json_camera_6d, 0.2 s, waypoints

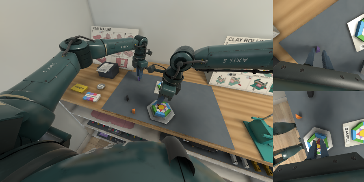R 109 43 425, -14 67 73, 33 -66 67, 13. L 20 -106 624, 0 71 71, 46 63 -63, 24. Base. Camera 417, 0 -71 -70
{"right": {"position": [0.109, 0.043, 0.425], "rotation": [-0.934, -0.332, 0.129, 0.328, -0.663, 0.672], "gripper": 0.013}, "left": {"position": [0.020, -0.106, 0.624], "rotation": [0.886, -0.327, 0.328, 0.463, 0.625, -0.628], "gripper": 0.024}, "base": [0.000, 0.000, 0.000]}

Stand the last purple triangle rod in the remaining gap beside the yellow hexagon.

{"right": {"position": [0.109, 0.046, 0.428], "rotation": [-0.934, -0.332, 0.130, 0.329, -0.663, 0.673], "gripper": 0.011}, "left": {"position": [0.020, -0.102, 0.628], "rotation": [0.886, -0.328, 0.327, 0.463, 0.626, -0.628], "gripper": 0.024}, "base": [0.000, 0.000, 0.000]}
